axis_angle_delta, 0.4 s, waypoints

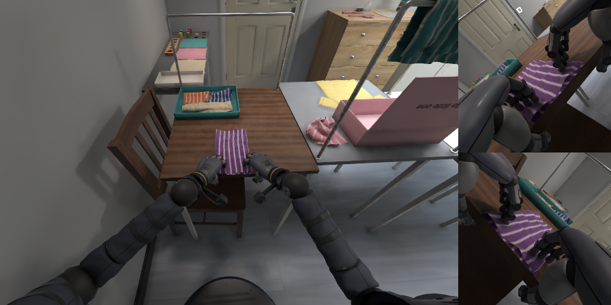R 529 -117 782, 38 18 -91, 81 40 42, 52, tips 15 14 124, 21 81 125, 4 81 125, -13 81 122, -27 83 110. L 529 3 781, 38 -20 -90, -80 43 -43, 50, tips 15 -15 124, 21 -80 125, 4 -81 125, -13 -80 121, -27 -83 110. Base. Head -4 48. Camera 129 -6 1347, 67 -5 -74, -7 -100 0

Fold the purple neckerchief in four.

right position: 0.1 0.0 -0.2; gripper: 5.0; thumb: 0.0 0.0 0.0; index: 0.0 -0.1 0.0; middle: 0.0 -0.3 0.0; ring: 0.0 -0.1 0.0; little: 0.0 -0.1 0.0
left position: 0.0 0.0 0.0; gripper: 4.9; thumb: 0.0 0.0 0.0; index: 0.0 0.1 0.0; middle: 0.0 0.2 0.0; ring: 0.0 0.0 0.0; little: -0.1 0.1 0.0
base: 0.0 0.0 0.0
